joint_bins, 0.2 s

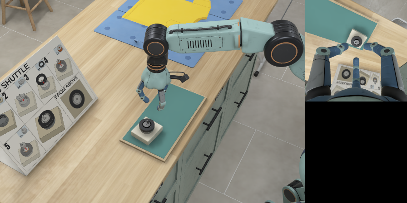R joints -48 44 50 -5 81 -56, 428 475 193, 0 0 -100, -26 96 0, 45, tips 0 -30 146, 26 15 146, -26 15 147. Torso joints 282. Base. Camera -265 991 1126, 55 -40 -74, -59 -81 0

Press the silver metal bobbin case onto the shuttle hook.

done
